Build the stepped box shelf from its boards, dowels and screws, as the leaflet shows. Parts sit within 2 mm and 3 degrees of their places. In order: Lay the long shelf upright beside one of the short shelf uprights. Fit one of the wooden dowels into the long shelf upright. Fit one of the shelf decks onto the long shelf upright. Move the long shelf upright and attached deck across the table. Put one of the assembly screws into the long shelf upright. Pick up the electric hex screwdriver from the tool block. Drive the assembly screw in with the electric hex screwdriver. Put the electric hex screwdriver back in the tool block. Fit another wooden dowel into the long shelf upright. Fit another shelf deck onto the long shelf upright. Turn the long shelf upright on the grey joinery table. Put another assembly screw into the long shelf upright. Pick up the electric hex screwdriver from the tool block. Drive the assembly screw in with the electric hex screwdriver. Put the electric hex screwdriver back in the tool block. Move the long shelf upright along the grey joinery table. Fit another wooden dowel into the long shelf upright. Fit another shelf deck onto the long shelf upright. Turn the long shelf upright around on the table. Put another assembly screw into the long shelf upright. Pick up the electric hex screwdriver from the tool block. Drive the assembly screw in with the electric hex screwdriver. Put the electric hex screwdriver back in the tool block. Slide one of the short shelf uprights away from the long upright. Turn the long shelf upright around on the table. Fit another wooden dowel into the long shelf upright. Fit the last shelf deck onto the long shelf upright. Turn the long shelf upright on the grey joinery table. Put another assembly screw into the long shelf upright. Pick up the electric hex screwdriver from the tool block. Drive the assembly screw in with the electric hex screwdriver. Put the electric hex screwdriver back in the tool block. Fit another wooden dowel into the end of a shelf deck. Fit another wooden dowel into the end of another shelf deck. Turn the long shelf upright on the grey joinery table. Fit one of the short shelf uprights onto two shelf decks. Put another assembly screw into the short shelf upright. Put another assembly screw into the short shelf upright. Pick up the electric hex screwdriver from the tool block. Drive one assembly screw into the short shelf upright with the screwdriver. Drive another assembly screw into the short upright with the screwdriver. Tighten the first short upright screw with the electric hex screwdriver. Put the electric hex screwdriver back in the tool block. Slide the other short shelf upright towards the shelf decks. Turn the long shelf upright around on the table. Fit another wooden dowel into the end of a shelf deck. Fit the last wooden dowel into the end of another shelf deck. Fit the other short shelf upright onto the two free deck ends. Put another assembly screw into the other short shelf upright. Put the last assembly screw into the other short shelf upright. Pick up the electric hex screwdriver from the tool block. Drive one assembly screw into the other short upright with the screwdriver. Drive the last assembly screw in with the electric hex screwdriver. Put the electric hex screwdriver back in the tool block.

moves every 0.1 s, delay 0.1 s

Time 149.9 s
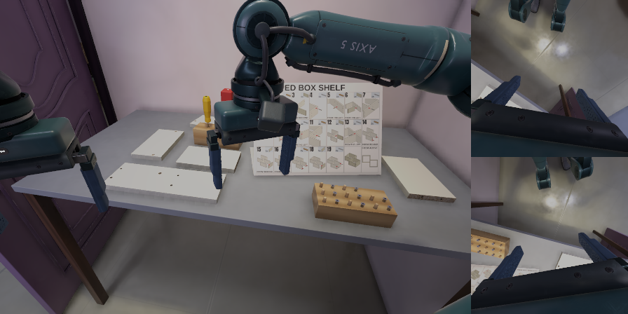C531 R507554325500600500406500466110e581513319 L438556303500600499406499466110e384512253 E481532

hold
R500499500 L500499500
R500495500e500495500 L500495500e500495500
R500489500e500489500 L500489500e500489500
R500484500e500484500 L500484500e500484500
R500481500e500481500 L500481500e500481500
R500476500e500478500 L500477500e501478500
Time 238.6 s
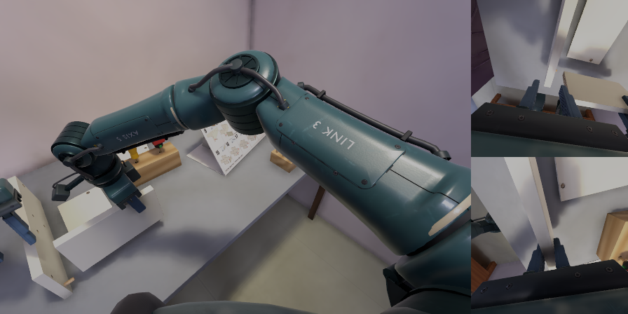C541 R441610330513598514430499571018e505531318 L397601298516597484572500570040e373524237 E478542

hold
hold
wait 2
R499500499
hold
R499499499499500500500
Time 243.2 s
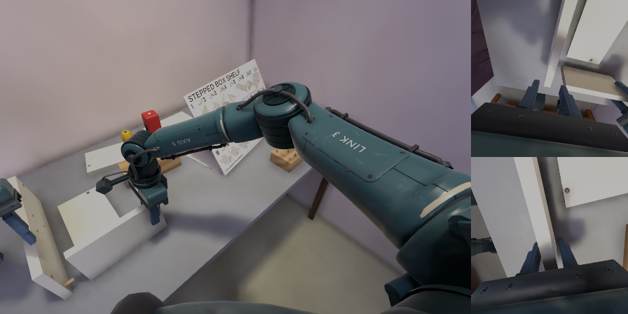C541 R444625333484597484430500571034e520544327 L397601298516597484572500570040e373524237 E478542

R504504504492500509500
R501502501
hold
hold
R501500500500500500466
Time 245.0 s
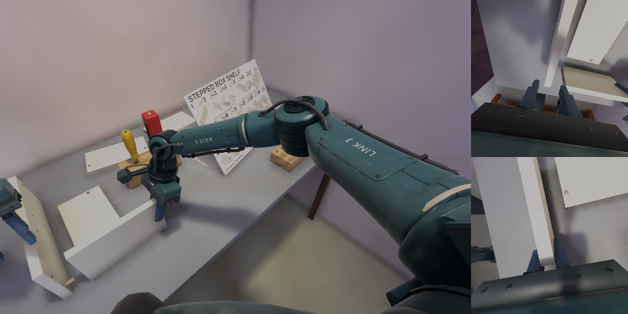C541 R445627334473593475430499571018e529551330 L397601298516597484572500570040e373524237 E478542

R495500495 L503527498
R494500494 L502536498
R494500495 L501537500
R496500496 L501538500
L500537500
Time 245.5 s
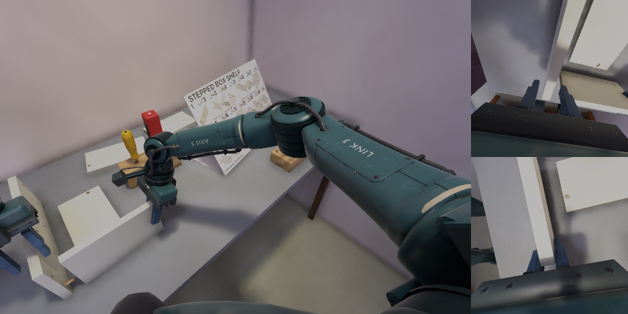C541 R443627332473593474430499571018e527551329 L398615297516597484571500570040e373530240 E478542

L500533500
L500527501e503510508
L500515500e502505505
Le501499502
L500500500
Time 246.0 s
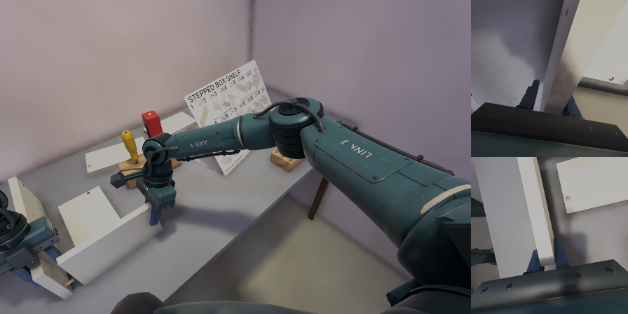C541 R443627331473593474430499571018e527551329 L398630297516597484572500570040e375537244 E478542

hold
L500500500500500500460
hold
hold
hold
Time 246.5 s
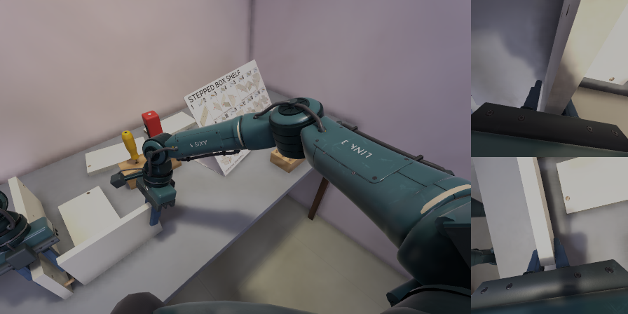C541 R443627331473593474430499571018e527551329 L398631297516597484572500570026e375536244 E478542

hold
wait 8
R499500499
R497500497
R496500496
R496500496
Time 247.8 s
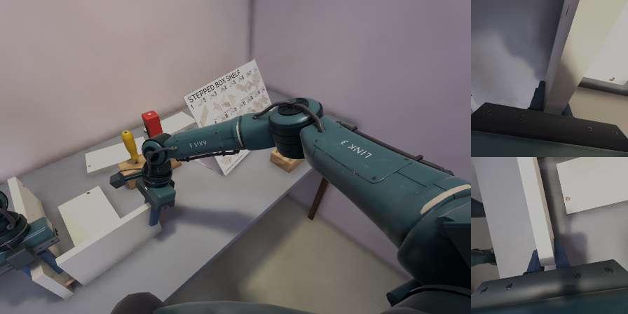C541 R442627331473593474430499571018e526551329 L398631297516597484572500570018e375536244 E478542

hold
hold
L500500500501500500500
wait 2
R499501499499500500500 L502500502501499500500
R498501499499500501500 L503501503502499499500
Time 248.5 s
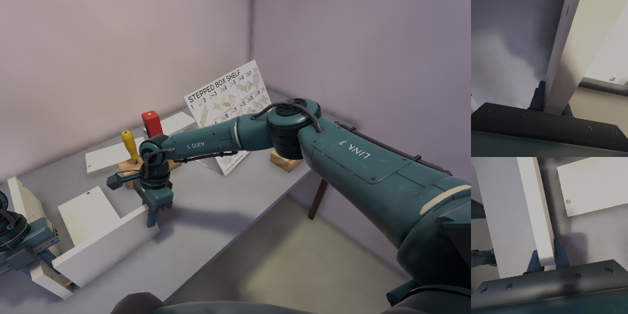C541 R441627330473593474430499571018e526551328 L398630297516597484572500570018e375536244 E478542

R497502499499500501500
R496502500
R495502501
R495502501
R496502501
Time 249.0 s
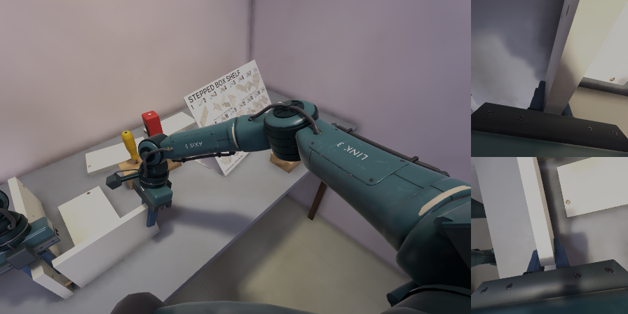C541 R441627330474593474429500571018e524552328 L398631297516597484571500570018e375536245 E478542

hold
R498502499
R500502498
R501502496
R502502495
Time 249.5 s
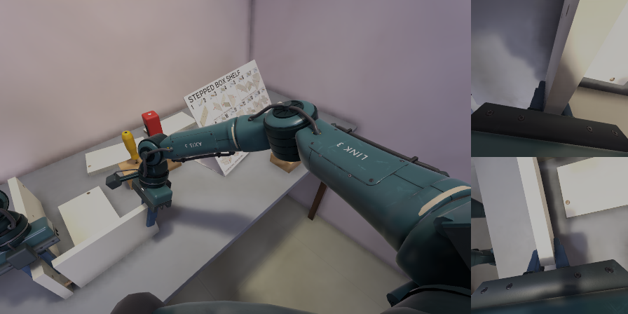C541 R441627331474593474429500570018e525552328 L398631297516597484571500570018e375536245 E478542

R503502494
R503502494
hold
hold
R499502497
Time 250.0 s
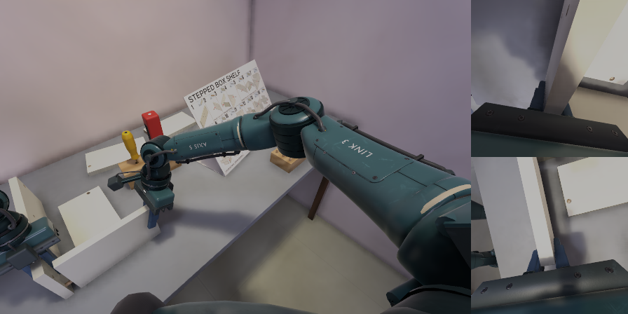C541 R442627329472593475431499572018e527551329 L398631297516597484572500570018e375536245 E478542

R498502498
R497502499
R496502500
R495502498 L502501503
R493502495498500502500 L503501504502498498500
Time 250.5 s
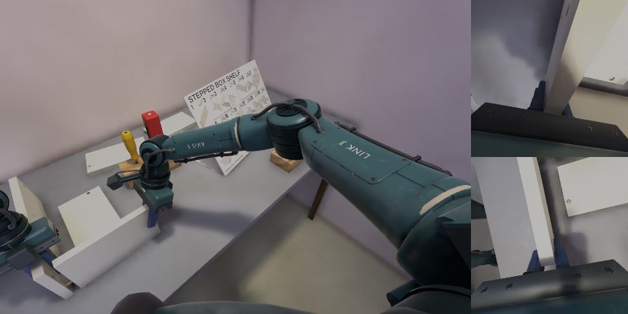C541 R441627330473593474430500571018e526551328 L398631297516597484572500570018e375536245 E478542

R492502493 L504501505503498498500
R491502491 L504501505503497497500
R490503490497500503500 L505501506
R489503489 L506501507504497497500
R488503487497500504500 L507501508505497496500
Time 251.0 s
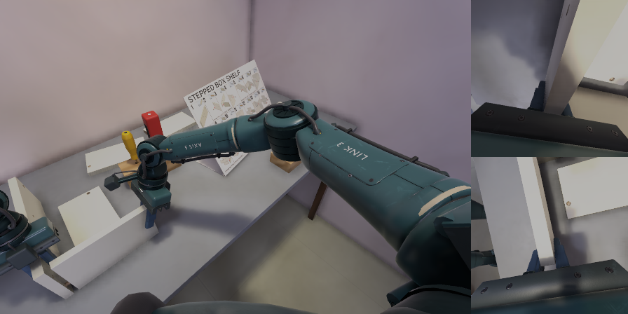C541 R440627329473593474430500571018e524552328 L397631297516597484571500570018e375537245 E478542

R487503486496501504500 L508501508
hold
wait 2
R489503487496500504500 L510501510506496495500
R487504486496500505500 L511501511
R486504485495500505500 L512501513507495494500
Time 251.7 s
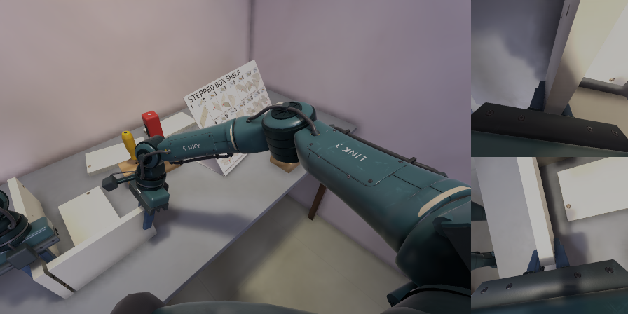C541 R439627329473592473430500571018e524552328 L397631297516597484571500570018e375537245 E478542

R486504484495500506500 L514501514508495493500
R485505483494500506500 L515501515508494492500
R485505483494501506500 L516501516509494492500
hold
hold
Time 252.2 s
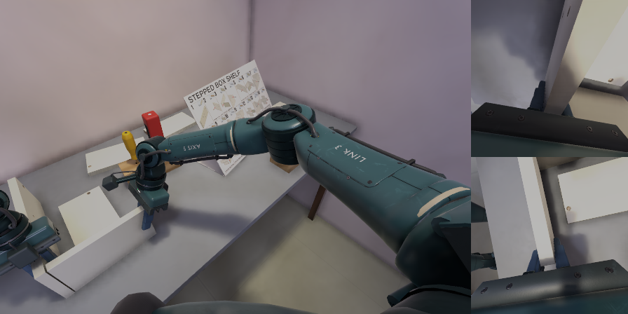C541 R438627328471591472430500571018e524553328 L398631298516597484570500571018e375537245 E478542

R486505483
hold
hold
R489505486497501503500 L513501512507496493500
R491504489499500501500e494499498 L509501509506498495500
R494504491501500499500 L506501506504499497500
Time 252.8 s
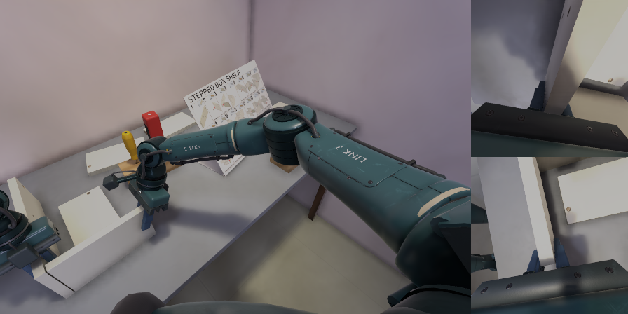C541 R438627328470591471430500571018e524554328 L398631298516597484570500572018e375537245 E478542

R497503494502501498500 L502501503502501498500
R499503496504500496500 L499501500501502500500
R501502500505500495500 L497501497500502501500
R502503501 L497501497499502502500
Le499503499
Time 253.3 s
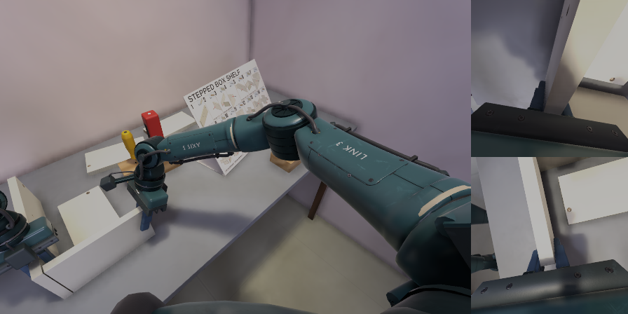C541 R438626327471592472430500572018e524551328 L397630297516597484572500570018e375536244 E478542

L498501498499501502500
hold
hold
R501502501503500497500 L500500500500500501500
R500501500502500497516 L501500501501500500522
hold
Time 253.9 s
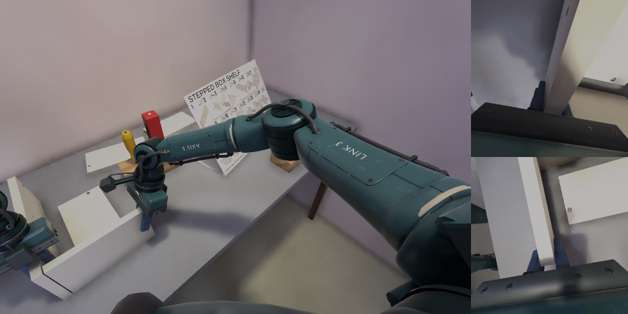C541 R438627327471592473430499572018e524551328 L397630297516597483572500570018e375538244 E478542

R499501500502500498500 L501500501
hold
hold
hold
hold
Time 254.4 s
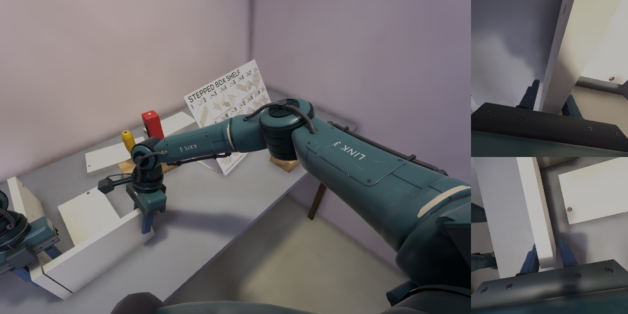C541 R438627327473593474430500572034e523551327 L398630297516597484572500570040e375538244 E478542

hold
R501498500 L500498500
R501486501 L500484500
R502472503 L500467500
R503458503 L500452499
R504453504 L500446499
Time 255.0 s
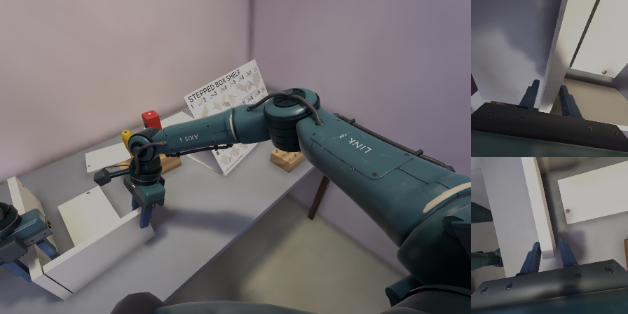C541 R439619327473593474430500572034e524547328 L398621297516598484572500570040e374534241 E478542

R503458503 L500453499e499478490
R503470502 L500466499
R501484501 L500482500
R500495501
L500500500
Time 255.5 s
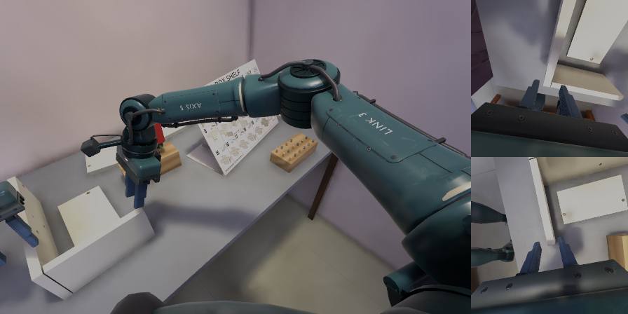C541 R440602329473593474430500572034e528537330 L398602297516598484572500570040e373525236 E478542

hold
hold
hold
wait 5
R509497507495506503500
R518494514490512507500
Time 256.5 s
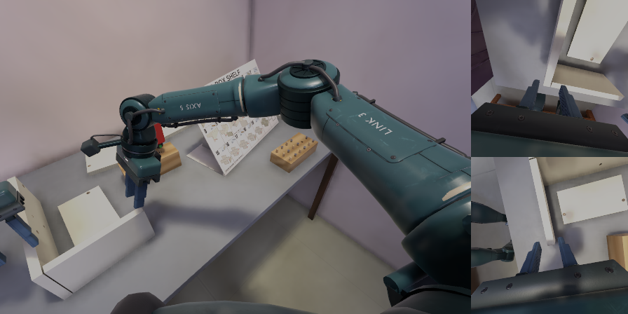C541 R440602329473592474431500572034e528537330 L398602297516597484572500570040e373525236 E478542

R527493522486517510500
R532494526483520512500
R534497528481522513500e558519501
R534501528481523513500
R534504529481522513500
